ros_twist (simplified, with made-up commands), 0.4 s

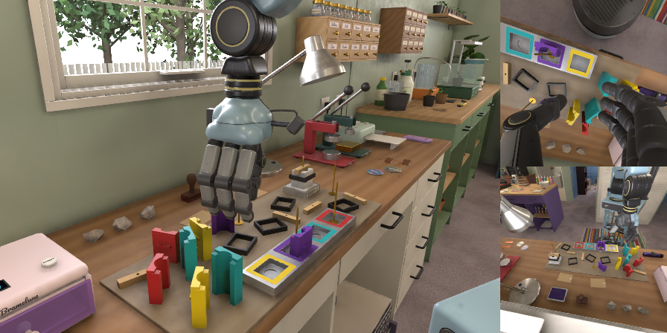R 559 233 165, -1 2 -100, -67 74 2, 60, tips 0 -43 176, 30 40 178, 0 41 178, -30 40 178. Camera 32 463 415, 86 -40 -32, -42 -91 1

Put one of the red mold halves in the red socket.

twist: {linear: {x: 0.006, y: 0.214, z: -0.036}, angular: {x: -0.01, y: 0.01, z: 0.43}}
gripper: {position: 0.061}
thumb: {thumb_x: 0.000, thumb_y: 0.000, thumb_z: 0.000}
index: {index_x: 0.000, index_y: 0.000, index_z: 0.000}
middle: {middle_x: 0.000, middle_y: 0.000, middle_z: 0.000}
ring: {ring_x: 0.000, ring_y: 0.000, ring_z: 0.000}
